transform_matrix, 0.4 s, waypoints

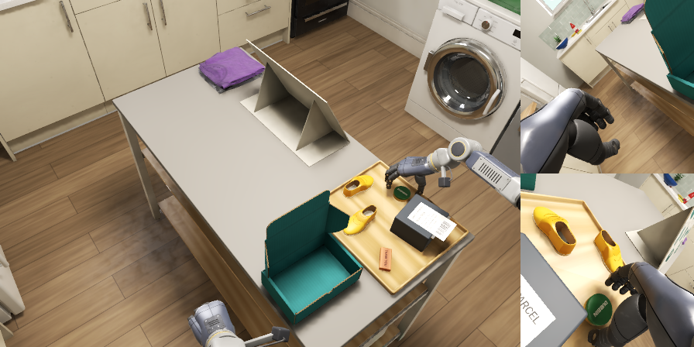R 584 -430 44, 0 0 -100, 87 50 0, 73, tips 15 3 124, 21 91 125, 4 91 125, -13 91 122, -27 93 108. L 499 296 192, 17 -4 -99, -96 20 -17, 24, tips 15 -27 124, 21 -67 126, 4 -66 125, -12 -67 122, -27 -69 109. Base. Camera 162 429 1111, 53 -38 -76, -59 -81 0
right matrix: -0.497 0.868 -0.001 0.584 0.868 0.497 0.001 -0.430 0.002 0.000 -1.000 0.044; gripper: 0.073; thumb: 0.015 0.003 0.124; index: 0.021 0.091 0.125; middle: 0.004 0.091 0.125; ring: -0.013 0.091 0.122; little: -0.027 0.093 0.108
left matrix: -0.206 -0.964 0.168 0.499 -0.979 0.202 -0.037 0.296 0.002 -0.172 -0.985 0.192; gripper: 0.024; thumb: 0.015 -0.027 0.124; index: 0.021 -0.067 0.126; middle: 0.004 -0.066 0.125; ring: -0.012 -0.067 0.122; little: -0.027 -0.069 0.109
base: 0.000 0.000 0.000

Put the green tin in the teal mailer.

right matrix: -0.496 0.868 0.001 0.584 0.868 0.496 -0.002 -0.430 -0.002 0.000 -1.000 0.023; little: -0.027 0.092 0.108
left matrix: -0.206 -0.964 0.168 0.499 -0.979 0.202 -0.038 0.296 0.002 -0.172 -0.985 0.192; thumb: 0.015 -0.028 0.124; index: 0.021 -0.067 0.125
